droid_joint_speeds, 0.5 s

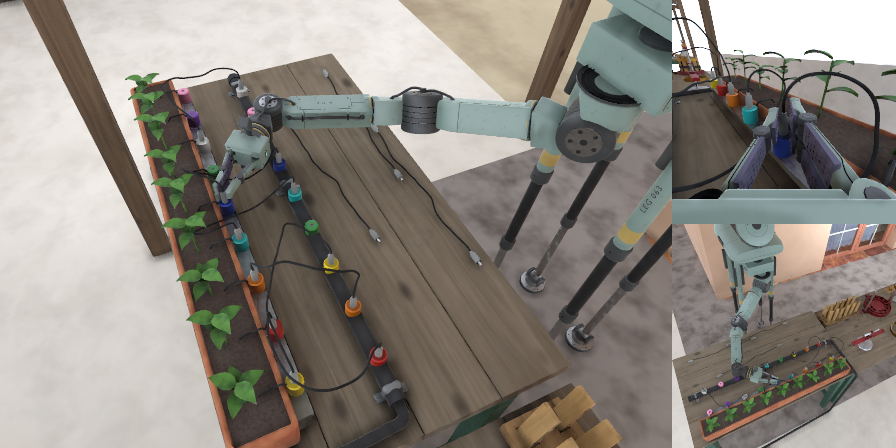R joints 57 74 -67 42 -31 68 -88, 936 -233 112, 66 75 -4, 75 -66 3, 11. Torso joints 611. Base. Camera 1008 486 841, -26 -57 -78, -91 41 0

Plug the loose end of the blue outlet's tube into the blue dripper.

[-0.01, -0.01, 0.00, -0.01, 0.00, 0.00, -0.01, 1.00, -0.001, 0.000, 0.000, 0.000]
